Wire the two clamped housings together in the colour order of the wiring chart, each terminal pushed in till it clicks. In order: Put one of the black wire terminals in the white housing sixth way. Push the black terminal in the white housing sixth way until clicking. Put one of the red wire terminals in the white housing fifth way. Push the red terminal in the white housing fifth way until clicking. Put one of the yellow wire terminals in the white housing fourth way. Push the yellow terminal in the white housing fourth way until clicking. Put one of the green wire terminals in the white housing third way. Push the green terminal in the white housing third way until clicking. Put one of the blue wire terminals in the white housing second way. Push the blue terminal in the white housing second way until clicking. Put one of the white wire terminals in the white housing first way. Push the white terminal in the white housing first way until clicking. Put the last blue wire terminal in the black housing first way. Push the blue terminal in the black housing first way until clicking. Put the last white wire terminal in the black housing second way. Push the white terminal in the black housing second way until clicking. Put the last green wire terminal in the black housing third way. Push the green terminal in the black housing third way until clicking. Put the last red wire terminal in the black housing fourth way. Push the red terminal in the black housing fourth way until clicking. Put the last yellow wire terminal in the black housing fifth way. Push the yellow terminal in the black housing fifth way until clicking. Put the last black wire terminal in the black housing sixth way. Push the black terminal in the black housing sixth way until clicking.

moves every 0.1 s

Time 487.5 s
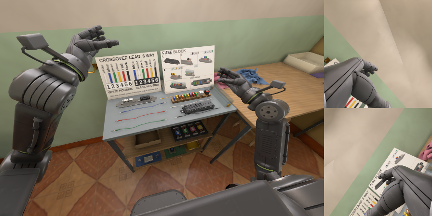C547 R560556348410486541541505591080t513490603i518589604m503590605r489590602l476588586e591617258 L463520337575485564566513426081t513510603i518411604m503411605r489410602l476412586e402587271 E488547

R500499499 L500499499
R500497499 L500498499
R500493499e500494501 L500493498e500494500
R500486499e500487500 L499486498e500487499
R499478498e499479500 L499478498e500479499
R499471498e501473502 L499471498e500473501
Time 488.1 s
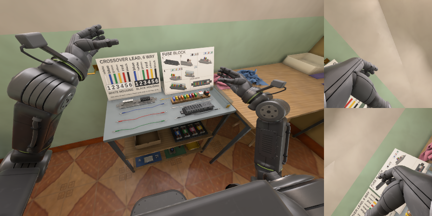C547 R560555348410486541541505591080t513490603i518589604m503590605r489590602l476588586e591617258 L463520337575485564566513426081t513510603i518411604m503411605r489410602l476412586e402587272 E488547

R499466498e502470504 L500466498e501469503
R500467499e502470503 L500467499e501469503
R500469499e501471502 L500469499e500470501
R500471499e500472501 L500471499e500472500
R500471499e500472501 L499471499e500472500
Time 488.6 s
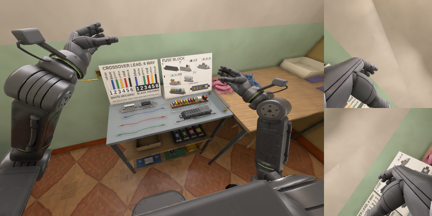C547 R560554348410486541541505591080t513490603i518589604m503590605r489590602l476588586e592617259 L463518337575485564566513426081t513510603i518411604m503411605r489410602l476412586e402586272 E488547

R499470498e500472501 L499471498e500472500
R499471498e500472501 L500471498e500472500
R499471498e500472501 L500472498e500472500
R500472499e500472500 L500472499e500473500
R500472499e500472500 L500472499e500473499
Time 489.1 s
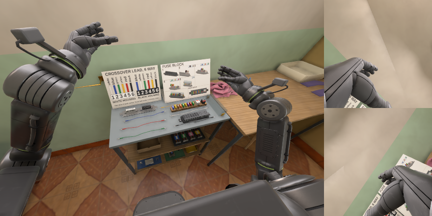C547 R560554348410486541541505591080t513490603i518589604m503590605r489590602l476588586e592617259 L463518337575485564566513426081t513510603i518411604m503411605r489410602l476412586e402586273 E488547

R500472499e499472500 L499473499e500473499
R500472499e499472500 L499472498e500473499
R500472499e499472499 L499473498e500473499
R500476498e498473497 L500476498e500475497
R499482498e497479496 L500482499e500481496
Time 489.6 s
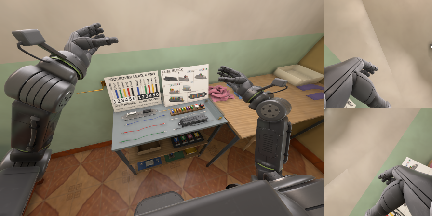C547 R560554348410486541541505591080t513490603i518589604m503590605r489590602l476588586e592617259 L463519337575485564566513426081t513510603i518411604m503411605r489410602l476412586e402587272 E488547

hold
hold
hold
hold
R500498499
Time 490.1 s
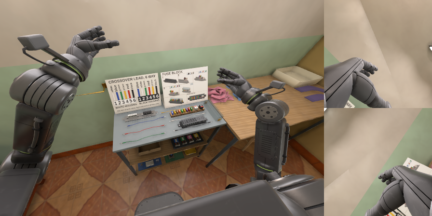C547 R560556348410486541541505591080t513490603i518589604m503590605r489590602l476588586e591617258 L463520337575485564566513426081t513510603i518411604m503411605r489410602l476412586e402588271 E488547

hold
hold
B501497500
B505490501
L501499499 B511480502
B516470504
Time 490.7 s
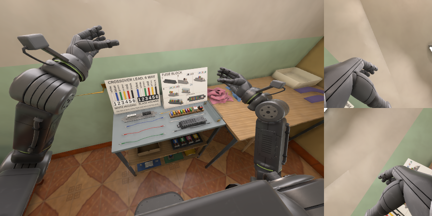C547 R560555349410486541541505591080t513490603i518589604m503590605r489590602l476588586e593617260 L463520337575484564566513426081t513510603i518411604m503411605r489410602l476412586e403588273 E488547

B520460504
B524452505
B528446506
B530443507
B531440506
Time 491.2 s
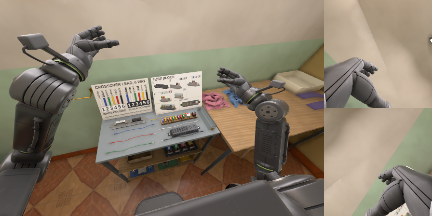C547 R560556348410486541541505591080t513490603i518589604m503590605r489590602l476588586e591617258 L463520337575485564566513426081t513510603i518411604m503411605r489410602l476412586e402587272 E488547

B532439506
B532440506
B530444506
B526449506
B523455505
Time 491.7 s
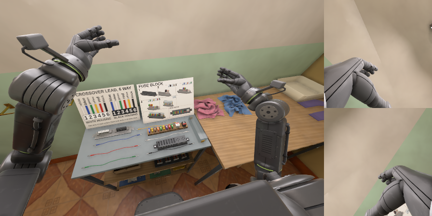C547 R560556348410486541541505591080t513490603i518589604m503590605r489590602l476588586e590617257 L463520336575485564566513426081t513510603i518411604m503411605r489410602l476412586e401587270 E488547

B519463504
B514472503
B509482502
hold
hold
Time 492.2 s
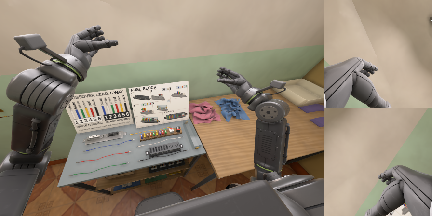C547 R559556348410486541541505591080t513490603i518589604m503590605r489590602l476588586e590617257 L463520336575485564566513426081t513510603i518411604m503411605r489410602l476412586e400587270 E488547

hold
hold
hold
hold
hold
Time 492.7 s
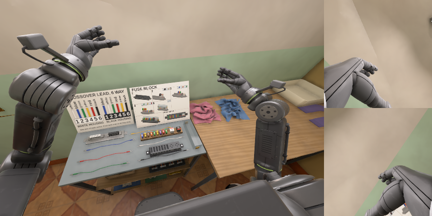C547 R560556348410486541541505591080t513490603i518589604m503590605r489590602l476588586e591617258 L463520337575485564566513426081t513510603i518411604m503411605r489410602l476412586e402587271 E488547

hold
hold
hold
hold
hold
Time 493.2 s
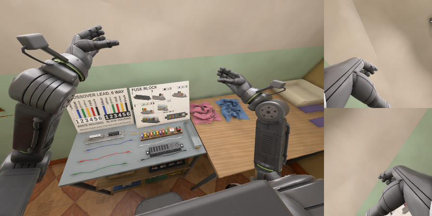C547 R560556348410486541541505591080t513490603i518589604m503590605r489590602l476588586e591617258 L463520337575485564566513426081t513510603i518411604m503411605r489410602l476412586e402587271 E488547

E502500
E518501
E548503
E582506
E610508
